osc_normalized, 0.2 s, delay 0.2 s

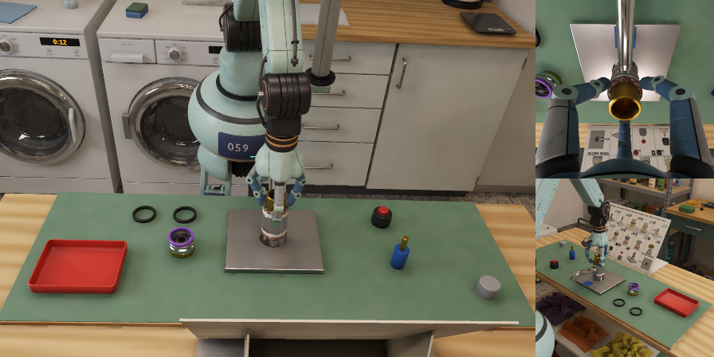R 434 64 116, -1 0 -100, 50 87 -1, 48, tips 0 -32 146, 28 16 147, -28 16 147. Base. Camera 1175 -7 764, -79 5 -62, 3 100 5

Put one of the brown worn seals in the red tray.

[0.000, -0.007, 0.155, 0.000, 0.000, -0.007, 0.53, 0.000, 0.000, 0.000, 0.000, 0.000, 0.000, 0.000, 0.000, 0.000, 0.000, 0.000, 0.000]
